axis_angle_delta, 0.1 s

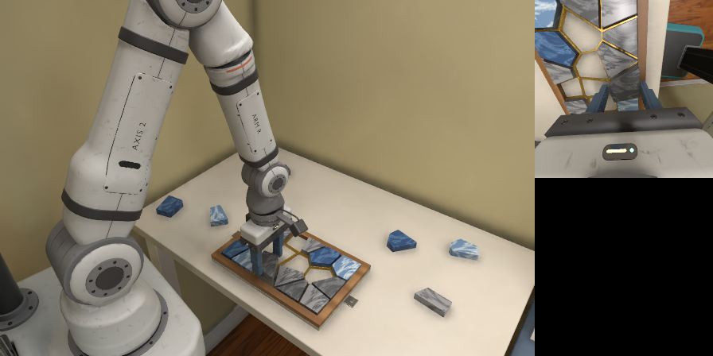R 382 -7 56, 0 0 -100, -98 -18 0, 56. Camera -22 -525 729, 51 64 -57, 77 -64 -3

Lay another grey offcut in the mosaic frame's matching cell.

position: 0.0 0.0 -0.3; rotation: 0.08 0.39 -0.92 0.1; gripper: 4.7
